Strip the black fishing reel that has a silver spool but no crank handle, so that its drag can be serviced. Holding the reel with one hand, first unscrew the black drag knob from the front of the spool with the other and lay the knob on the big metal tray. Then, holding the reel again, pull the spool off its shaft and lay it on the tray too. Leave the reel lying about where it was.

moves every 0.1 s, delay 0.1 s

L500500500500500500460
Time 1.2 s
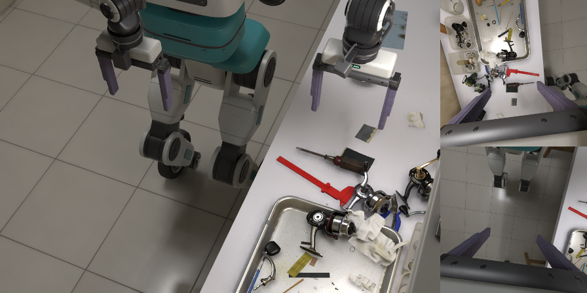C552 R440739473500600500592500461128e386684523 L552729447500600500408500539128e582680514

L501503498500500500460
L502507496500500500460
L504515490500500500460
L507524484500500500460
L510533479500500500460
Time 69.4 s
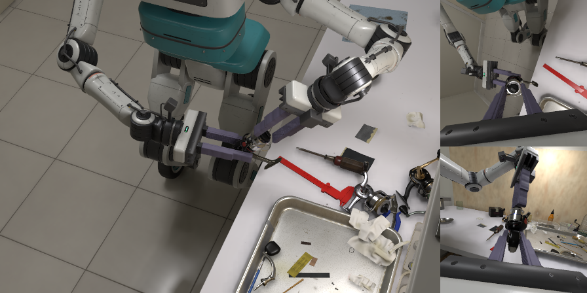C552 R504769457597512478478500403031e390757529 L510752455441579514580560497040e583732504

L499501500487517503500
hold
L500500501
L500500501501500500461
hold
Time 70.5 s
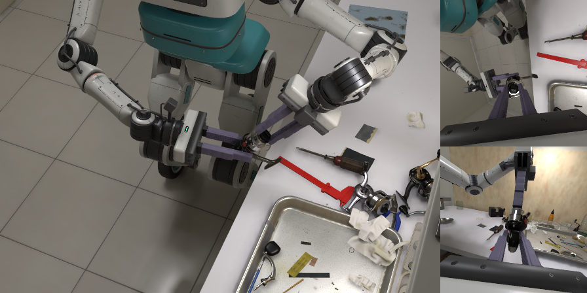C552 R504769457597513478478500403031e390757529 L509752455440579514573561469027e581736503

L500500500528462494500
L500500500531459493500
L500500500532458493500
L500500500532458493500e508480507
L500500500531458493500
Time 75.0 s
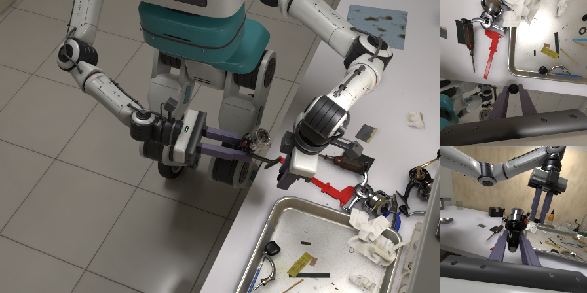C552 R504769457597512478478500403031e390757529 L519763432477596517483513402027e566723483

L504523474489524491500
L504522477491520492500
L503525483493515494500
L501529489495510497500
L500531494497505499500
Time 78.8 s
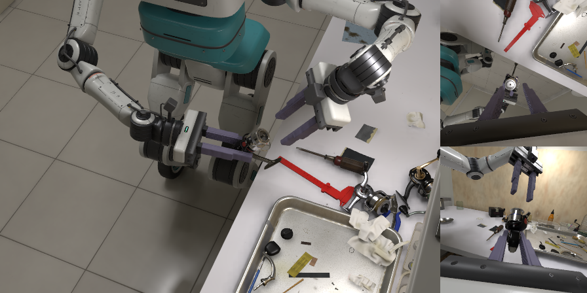C552 R503769457597512478478500402031e390757529 L519742451445582515514526404052e586715505

L489512505502498502500
L493508502
hold
hold
hold
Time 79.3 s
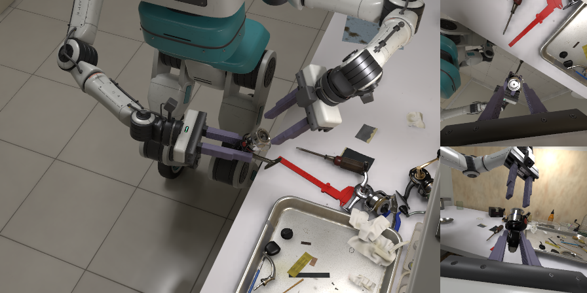C552 R504769457597512478478500403031e390757529 L513747455441579514519531407052e588713509

hold
L497505500
L493511500500500501500
L491513501
L492511502
L493510502
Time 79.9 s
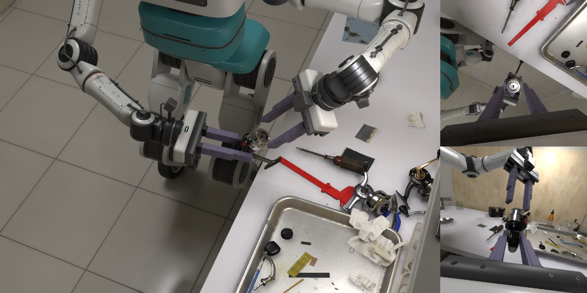C552 R504769457597512478478500403031e390757529 L511750455440579514519532407052e588714509

L494508501
hold
L499501500
L500500500499500500460
L500500500500500500460
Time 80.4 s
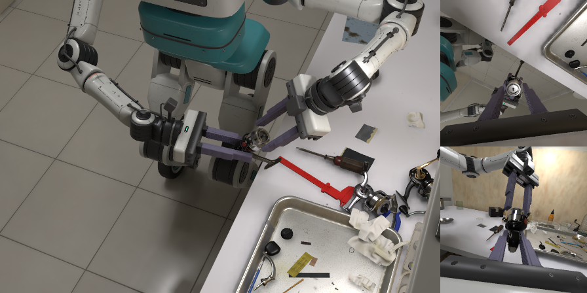C552 R504769457597512478478500403031e390757529 L508754455440579514519532407052e588714509

L500500500500500500460
hold
L500500500500500500460
L500500500500499500490
L500499500500500500490
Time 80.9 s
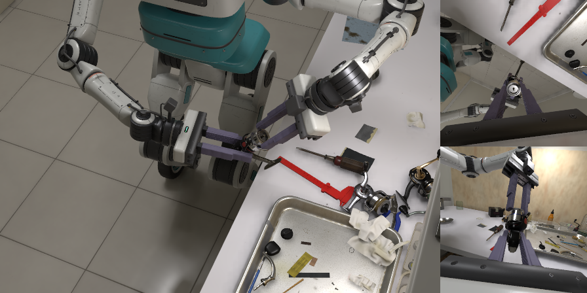C552 R503769457597513478478500403031e390757529 L508754455440579514519531407039e588714509

L502497499500500500490
L504495499
L506492499
L507490499
L509488498
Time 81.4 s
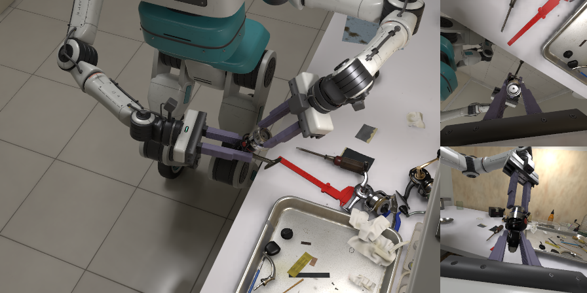C552 R504768457597512478478500403031e390757529 L510752455440579514519531407039e588713509

L511486498
L510487498
L507490499
L503495500
hold
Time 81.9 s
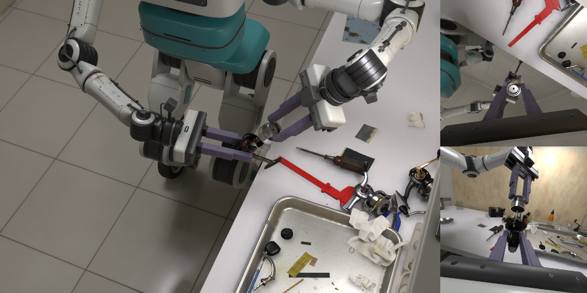C552 R504769457597512478478500403031e390757529 L515745454440579514519531407039e588713509

hold
L504495499
L509491497499501499500
L514494489497504497500
L518502479495508494500
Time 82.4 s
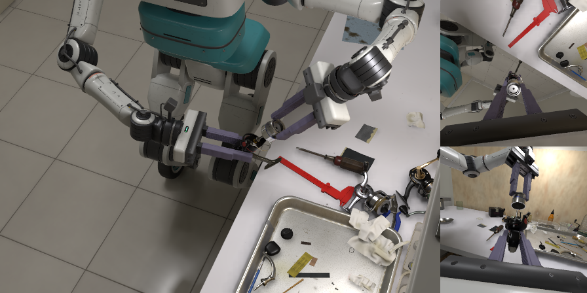C552 R504768457597512478478500403031e390757529 L517743453440579514519531407039e587713508

L521512468493513490500e481511467
L523520461491516487500e474511463
L524522457489517486500e472508464
L524524456489517485500e472505469
L525524456488518485500e474500473
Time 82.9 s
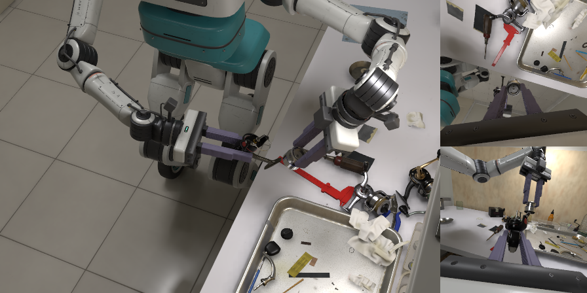C552 R504768457597512478478500403031e390757529 L527748438456588515502517402039e576719492

L525523456488518485500e476498478
R500499500498499501500 L525523455488518485500e476496479
R500500500495499502500 L525523454488518485500
R500500500491498503500 L524522455488517486500
R500500501488497504500 L522523459489515487500
